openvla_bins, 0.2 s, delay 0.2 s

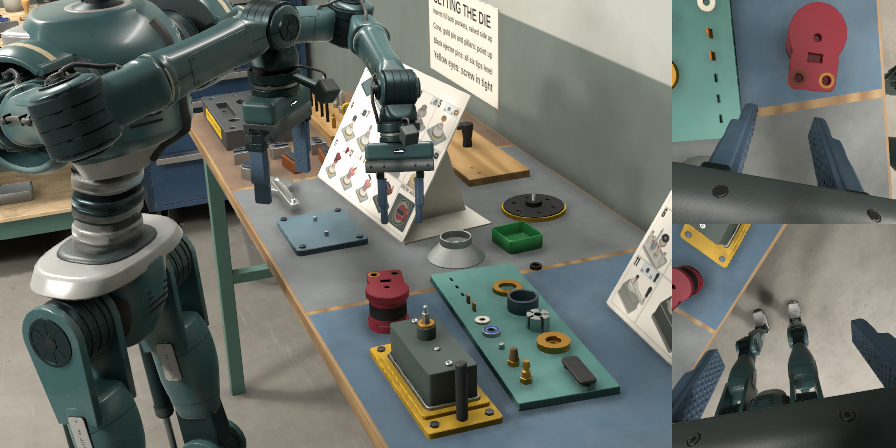R -70 -61 1451, 6 92 39, -40 38 -83, 110. L 108 -13 1775, 4 100 8, -99 3 10, 45. Base. Camera 832, -6 -92 -39

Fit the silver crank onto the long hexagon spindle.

128 128 128 128 128 128 255 128 115 163 134 135 131 105 128 128 128
